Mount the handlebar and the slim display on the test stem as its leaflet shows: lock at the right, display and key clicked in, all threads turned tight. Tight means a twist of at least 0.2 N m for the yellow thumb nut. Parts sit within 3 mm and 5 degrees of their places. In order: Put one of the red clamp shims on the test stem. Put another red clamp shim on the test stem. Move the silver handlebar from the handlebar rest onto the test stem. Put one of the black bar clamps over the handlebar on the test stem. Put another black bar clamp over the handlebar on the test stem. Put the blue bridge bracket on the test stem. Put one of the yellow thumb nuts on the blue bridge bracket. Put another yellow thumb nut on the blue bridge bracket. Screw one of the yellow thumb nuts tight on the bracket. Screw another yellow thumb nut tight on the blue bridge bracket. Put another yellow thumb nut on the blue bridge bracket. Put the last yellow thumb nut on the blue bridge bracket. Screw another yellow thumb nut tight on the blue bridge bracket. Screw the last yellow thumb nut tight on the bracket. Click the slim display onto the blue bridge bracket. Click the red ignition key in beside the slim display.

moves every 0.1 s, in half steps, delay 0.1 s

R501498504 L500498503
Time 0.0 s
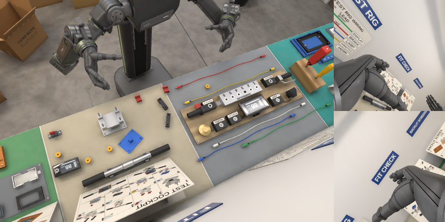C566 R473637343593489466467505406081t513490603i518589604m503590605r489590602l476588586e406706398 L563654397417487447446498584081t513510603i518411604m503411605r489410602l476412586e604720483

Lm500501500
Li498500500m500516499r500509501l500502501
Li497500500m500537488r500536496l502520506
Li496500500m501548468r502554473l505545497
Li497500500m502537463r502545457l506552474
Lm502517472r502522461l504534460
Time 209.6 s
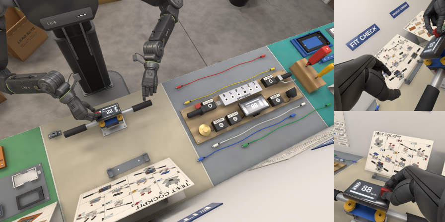C566 R447710337555583511534490406001t513532604i520546606m505546605r491536547l482535543e344701370 L497706357495587450508550586023t513486605i513436605m505464562r492466555l482467550e523680471

Rt500499500i499501500m500501500
Ri497503500m500501500
Rt500499499i499502499m500501499
Rt501498499i500506500m500502499
Rt501493499i499508497m500509499r500498502l500498502
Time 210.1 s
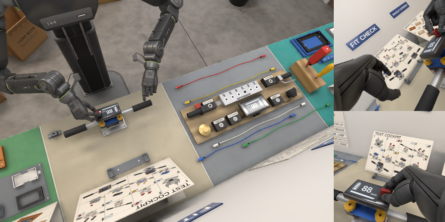C566 R447710337555583511534490406006t513529604i520547607m505549605r491536547l482535543e344701370 L497706357495587450508550586023t513486605i513436605m505464562r492466555l482467550e523680471

Rt500487500i501518496m500513500r501498503l500499502
Rt499484501i499520496m500517500r500499505l501498505
Rt499484501i500518499m500515500r500500504l501499503
Ri499509501m500510500r500500503
Rl500500501
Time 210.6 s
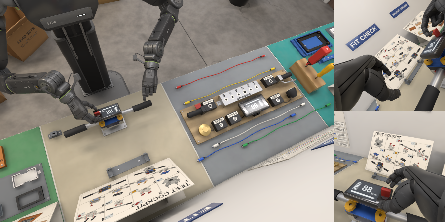C566 R447710337555583511534490406045t512511604i520569604m505568605r491534552l482533547e344701370 L497706357495587450508550586023t513486605i513436605m505464562r492466555l482467550e523680471

Rt500498500i500500501r500500502l500500501
hold
Rr500500502l500500501
Rl500500501
Rl500500501
R498498501l500500501
R497486500498500501500
R494468499l501500501
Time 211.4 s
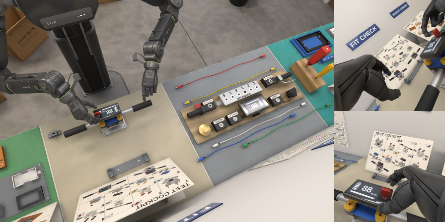C566 R447710337555583511534490406050t512508604i520570605m505571605r492534555l482533549e344701370 L497706357495587450508550586023t513486605i513436605m505464562r492466555l482467550e523680471

R484454494490496502500
R465452485480488507500
R448458478470482509500
R438466470466478511500
R435472470464478511500e420438483
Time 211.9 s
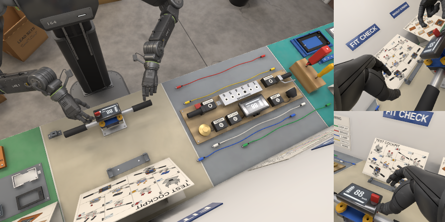C566 R441701334551586504541479411050t512508604i520570605m505571605r492534555l482533550e340696366 L497706357495587450508550586023t513486605i513436605m505464562r492466555l482467550e523680471

R434474468465478512500
R433476471465476512500
R433474471463476514500
R433476471462476512500
R435476470462478512500
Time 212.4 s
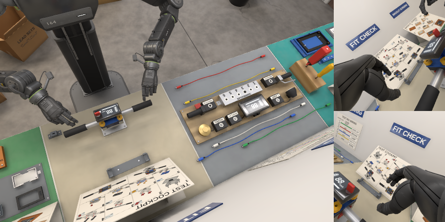C566 R426696326544589488558461428050t512508604i520570605m505571605r492534555l482533550e322682363 L497706357495587450509550586023t513486605i513436605m505464562r492466555l482467550e523680471

R436476471465478512500
R440478474466480511500
R452482480474484508500
R472490488
R488494496494496502500
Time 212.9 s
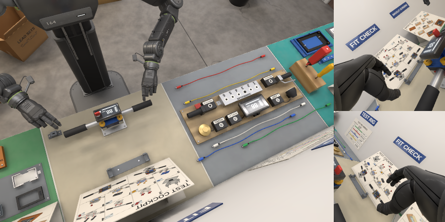C566 R414691319540587472570451449050t512508604i520570605m505571605r492534555l482533550e308665365 L497706357495587450509550586023t513486605i513436605m505464562r492466555l482467550e523680471

R497498500
hold
hold
hold
hold
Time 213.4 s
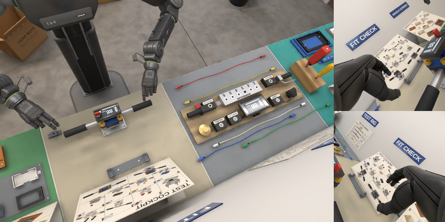C566 R413691319540587471571451450050t512508604i520570605m505571605r492534555l482533550e307663366 L497706357495587450509550586023t513486605i513436605m505464562r492466555l482467550e523680471

hold
hold
hold
hold
hold
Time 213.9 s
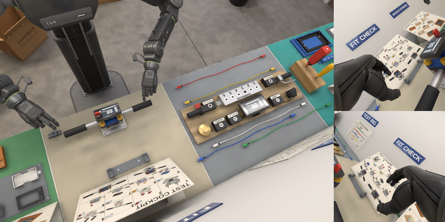C566 R413691319540587471571451450050t512508604i520570605m505571605r492534555l482533550e307663366 L497706357495587450509550586023t513486605i513436605m505464562r492466555l482467550e523680471

done
